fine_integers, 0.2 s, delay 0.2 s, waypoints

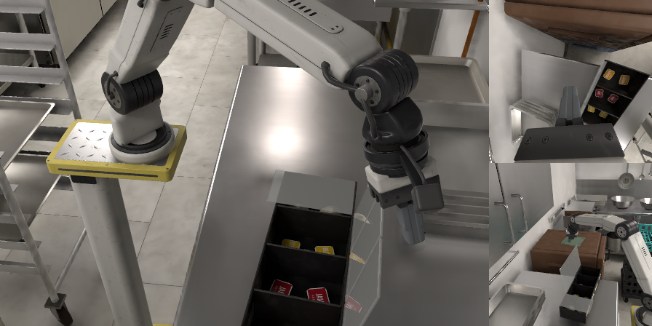R 576 -374 1207, 31 -25 -92, -92 -31 -23, 0. Camera 431 -791 1640, -10 77 -63, 99 12 -1
57626,-37422,120664,24523,-18374,6376,0

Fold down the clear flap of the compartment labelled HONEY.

56753,-38533,114664,24536,-18223,6532,49
